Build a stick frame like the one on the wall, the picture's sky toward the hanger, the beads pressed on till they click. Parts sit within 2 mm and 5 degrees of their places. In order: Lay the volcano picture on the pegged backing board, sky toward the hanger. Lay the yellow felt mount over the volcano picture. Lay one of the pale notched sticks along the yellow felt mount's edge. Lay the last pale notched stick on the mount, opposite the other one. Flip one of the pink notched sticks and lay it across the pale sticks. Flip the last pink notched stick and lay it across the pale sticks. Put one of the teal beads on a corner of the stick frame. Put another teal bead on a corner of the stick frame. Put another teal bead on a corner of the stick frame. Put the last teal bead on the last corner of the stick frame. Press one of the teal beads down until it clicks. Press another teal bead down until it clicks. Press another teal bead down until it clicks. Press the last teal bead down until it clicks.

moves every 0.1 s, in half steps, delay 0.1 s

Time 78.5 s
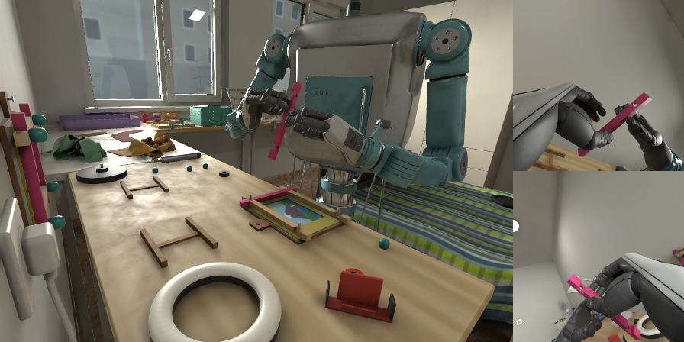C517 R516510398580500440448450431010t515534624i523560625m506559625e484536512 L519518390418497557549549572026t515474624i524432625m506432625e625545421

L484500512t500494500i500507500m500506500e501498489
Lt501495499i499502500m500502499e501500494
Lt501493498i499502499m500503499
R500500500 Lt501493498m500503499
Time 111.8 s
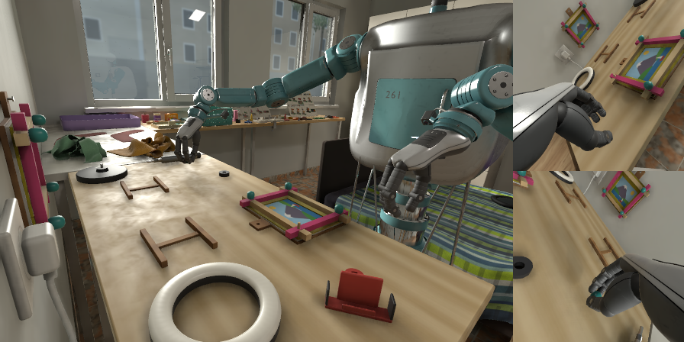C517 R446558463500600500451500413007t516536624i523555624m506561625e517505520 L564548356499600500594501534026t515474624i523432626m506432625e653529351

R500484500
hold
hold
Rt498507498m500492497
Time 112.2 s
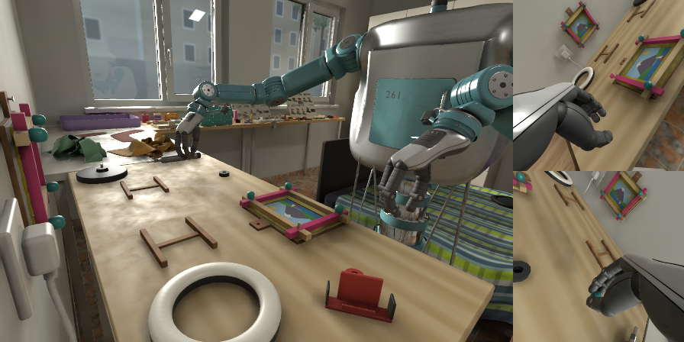C517 R446556463500600500451500413007t516536624i523555624m506561625e517504520 L564548356499600500594501534026t515474624i523432626m506432625e653529351

R502500496
R510492485
R524486468
R545488440
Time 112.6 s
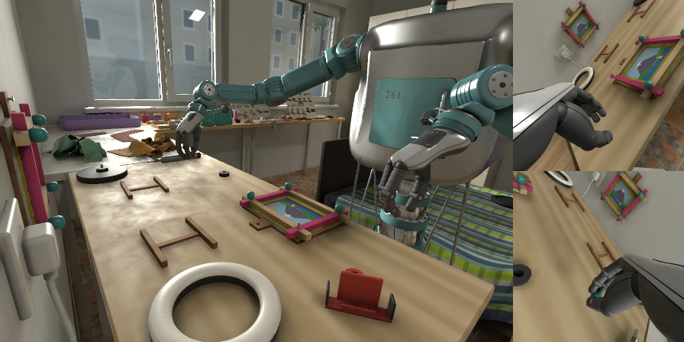C517 R448554460500600500451500413008t515535624i523555624m507560625e517504521 L564548356499600500594501534026t515474624i523432626m506432625e653529351

R565494417e504508500
R576498400e502512488
R582498394
R582500392
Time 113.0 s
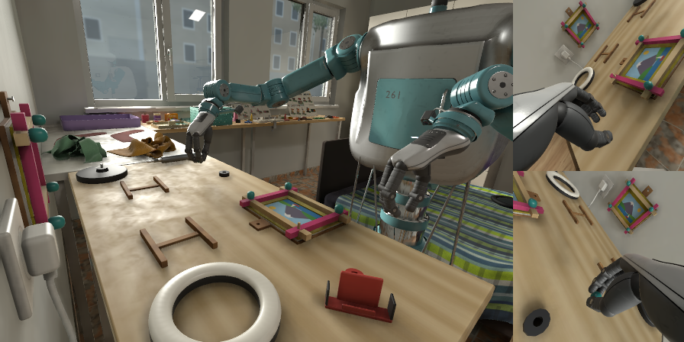C517 R463554441500600500451500413008t515535624i523555624m507560625e518507518 L564547356499600500594501534026t515474624i523432626m506432625e653529351

R582500392 L500502500
R582500394i500501501
R582498394
R582498394t498507498i499498499
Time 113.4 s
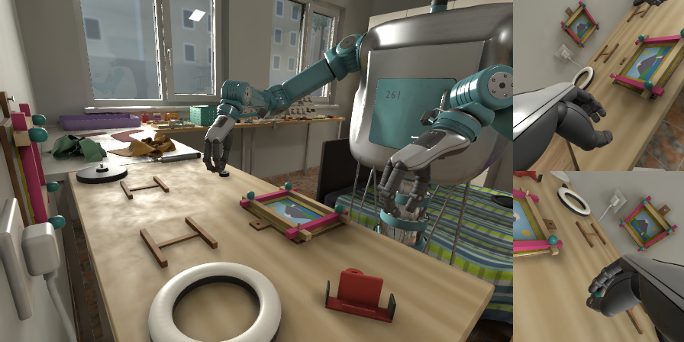C517 R480554418500600500451500413008t515535624i523556625m507560625e518513506 L564548356499600500594501534026t515474624i523432626m506432625e653529351

R582500394
R582500394498500499500
R582500394
R580498393
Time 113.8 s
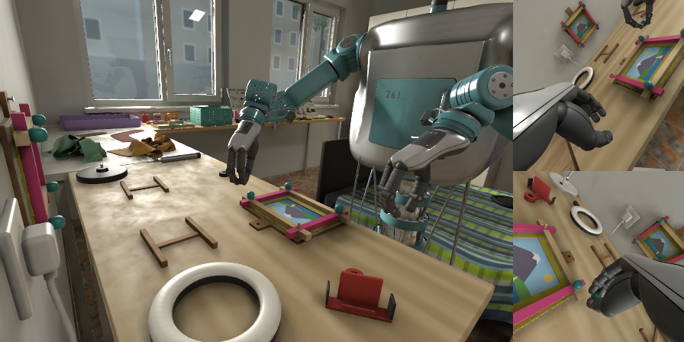C517 R497553396501600500451500413007t514535624i523553624m507560625e522518488 L564548356499600500594501534026t515474624i523432626m506432625e653529351

R582500394
R581500396
R576500400e535492405
R567500413t500509497i501501500e533488418
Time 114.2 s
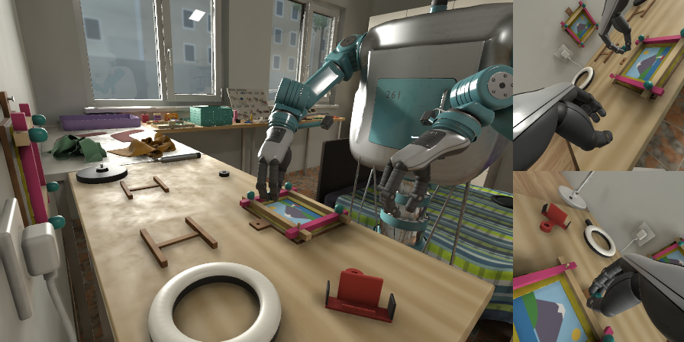C517 R514553374501600500451500413007t514535624i523553624m507560625e529519467 L564548356499600500594501534026t515474624i523432626m506432625e653529351

R553504431e530490435
R536512454
R521514473t499507498i500499500
R508510489
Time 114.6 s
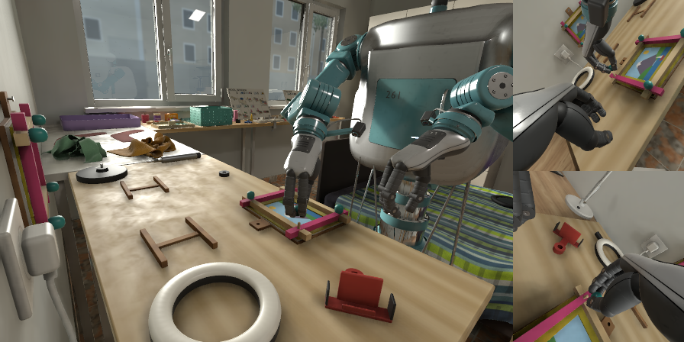C517 R522555363501600500451500413007t515535624i523554624m507561625e533517458 L564548356499600500594501534026t515474624i523432626m506432625e653529351

R502504496500500500500
hold
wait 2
R501504503
R501508503
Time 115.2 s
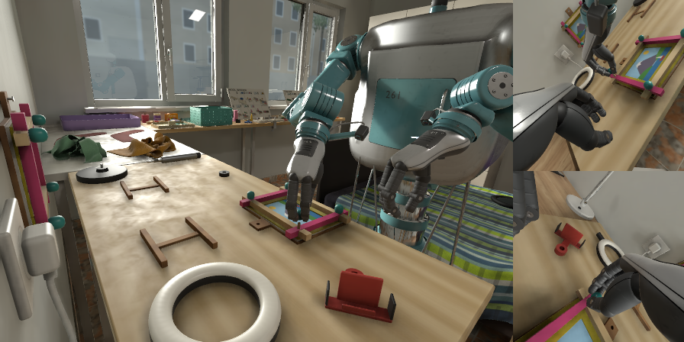C517 R523556362500600500451500413007t515535624i523553624m507560625e535518456 L564548356499600500594501534026t515474624i523432626m506432625e653529351

R500510500
R500510500
R500510500
R500510500
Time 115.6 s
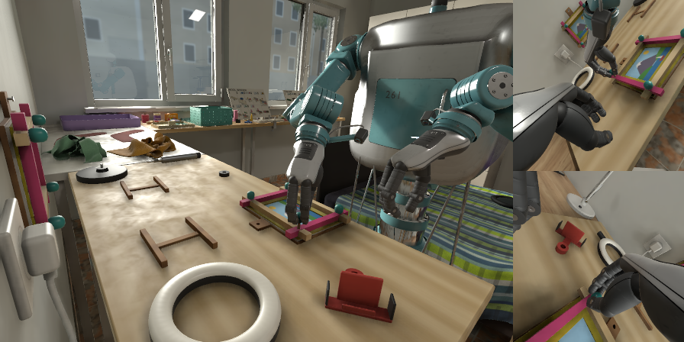C517 R523558362501600500451500413007t515535624i523553624m507560625e535518457 L564548356499600500594501534026t515474624i523432626m506432625e653529351

R500512500
R500500500
hold
hold
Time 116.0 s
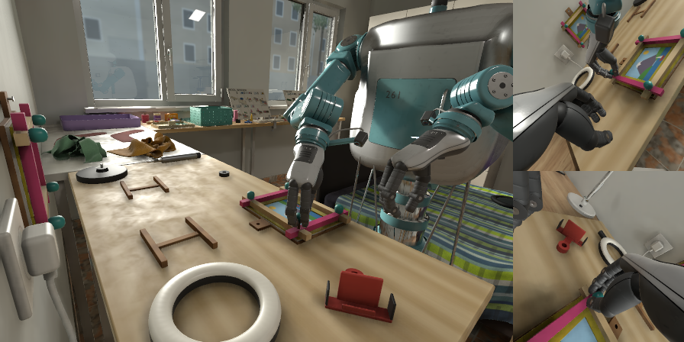C517 R523558362501600500451500413007t515534624i523553624m507560625e535518457 L564548356499600500594501534026t515474624i523432626m506432625e653529351

hold
hold
hold
hold
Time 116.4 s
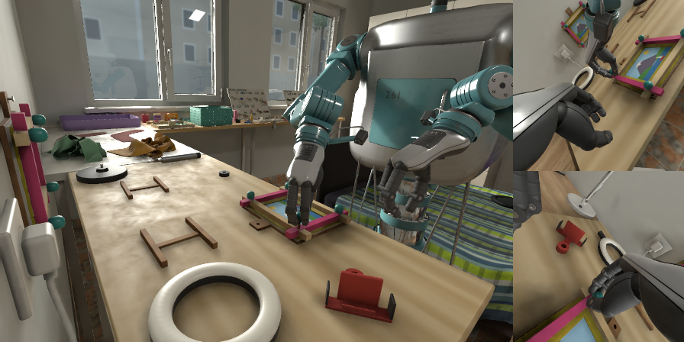C517 R523558362501600500451500413007t515534624i523553624m507560625e535518457 L564548356499600500594501534026t515474624i523432626m506432625e653529351

R499496502
R499494502t500506498i500501500m499493497
R500492500t499503499i500502501m500496498
R501494498t499502499i500503501
